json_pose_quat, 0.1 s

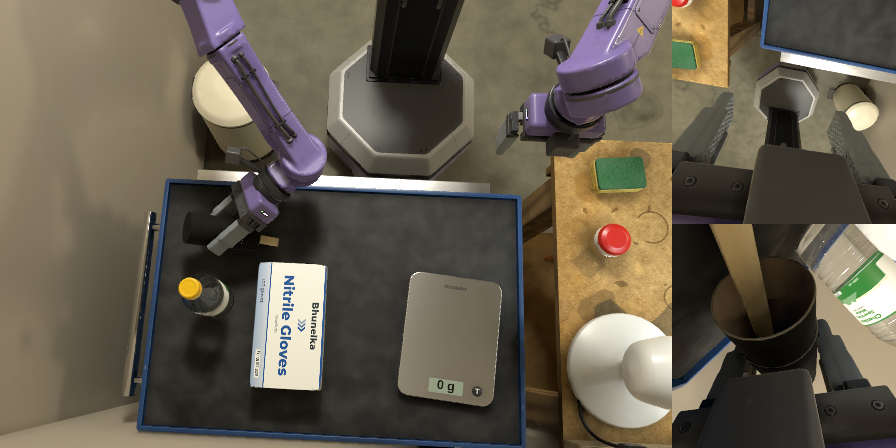R 641 -404 61, 59 -73 -34, 74 33 58, 58. L 524 104 268, 0 0 -100, 0 -100 0, 94. Camera 836 -174 1080, -22 -1 -98, -5 100 0
{"right": {"position": [0.641, -0.404, 0.061], "rotation": [0.573, 0.574, 0.582, -0.065], "gripper": 0.058}, "left": {"position": [0.524, 0.104, 0.268], "rotation": [0.000, -1.000, 0.001, -0.001], "gripper": 0.094}}

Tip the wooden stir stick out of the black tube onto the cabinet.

{"right": {"position": [0.641, -0.403, 0.061], "rotation": [0.576, 0.573, 0.580, -0.065], "gripper": 0.054}, "left": {"position": [0.523, 0.104, 0.268]}}
